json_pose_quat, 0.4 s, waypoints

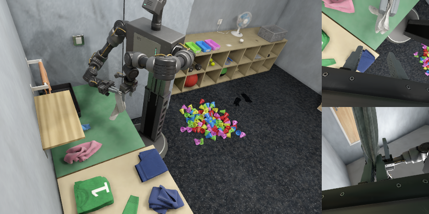R 390 -12 1177, 0 98 20, -100 0 0, 6. L 391 77 1186, 0 -7 -100, -100 0 0, 56. Base. Camera 1132 701 2058, -65 -33 -69, -57 81 15
{"right": {"position": [0.390, -0.012, 1.177], "rotation": [0.548, -0.446, 0.446, 0.550], "gripper": 0.006}, "left": {"position": [0.391, 0.077, 1.186], "rotation": [0.024, 0.705, -0.708, 0.026], "gripper": 0.056}, "base": [0.000, 0.000, 0.000]}

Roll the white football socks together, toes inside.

{"right": {"position": [0.390, -0.011, 1.177], "rotation": [0.547, -0.446, 0.446, 0.550], "gripper": 0.000}, "left": {"position": [0.393, 0.119, 1.162], "rotation": [0.122, 0.696, -0.698, 0.120], "gripper": 0.064}}
